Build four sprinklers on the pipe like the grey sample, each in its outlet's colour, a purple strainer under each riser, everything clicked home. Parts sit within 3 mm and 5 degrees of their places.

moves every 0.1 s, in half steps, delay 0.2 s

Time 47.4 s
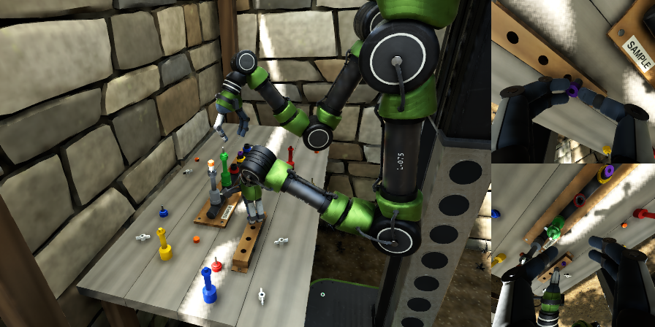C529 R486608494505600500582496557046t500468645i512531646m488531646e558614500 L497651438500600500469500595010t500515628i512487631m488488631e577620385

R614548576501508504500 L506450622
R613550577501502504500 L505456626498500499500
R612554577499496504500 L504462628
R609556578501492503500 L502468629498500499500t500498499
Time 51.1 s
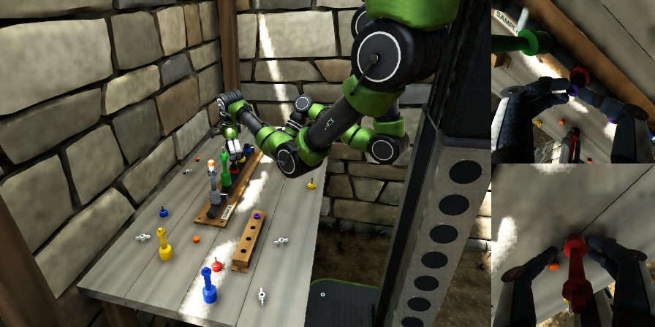C529 R538660531501600500584500555046t500468645i512531646m488531646e612618480 L482644511508597476469525592010t500515629i512487631m488488631e532602438

hold
hold
Lt500500501i500503498m500503498
hold
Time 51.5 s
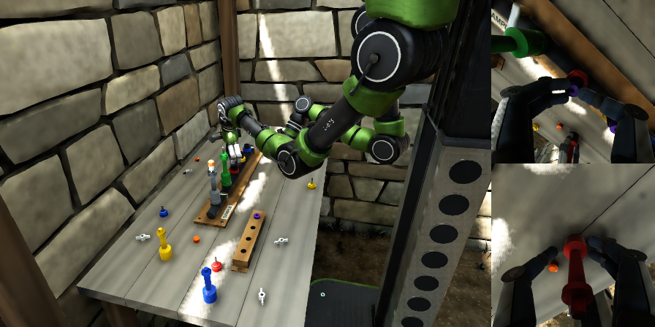C529 R538660531500600500584500555046t500468645i512531646m488531646e612618480 L481647511508597477469525592010t500514628i512487631m488488631e532602438

hold
R500498500t500504500i500496500m500496500 Li500501499m500501499
R499498502 Lt500500499i500500501m500500501
Rt500504500i500496500m500496500 Lt500502500i500498500m500499500
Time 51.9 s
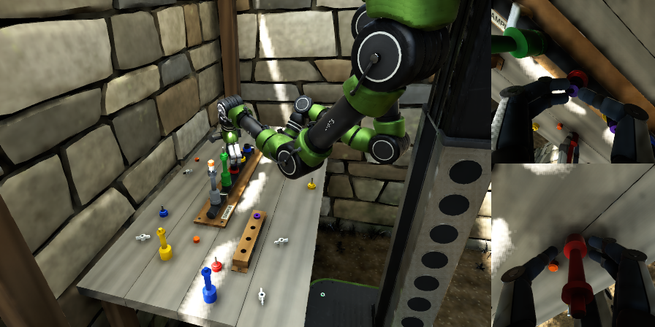C529 R538660531500600500584500555046t500468645i512531646m488531646e612618480 L481647511508597477469524592010t500514628i512487631m488488631e532602438

Rt500504500i500496500m500496500 L503500497t500503500i500497500m500497500
Rt500504500i500496500m500496500 L503488497t500505501i500496500m500496500
Rt500504500i500496500m500496500 L504474495t500510501i500491500m500490500
Rt500504500i500496500m500496500 L513456487t500508501
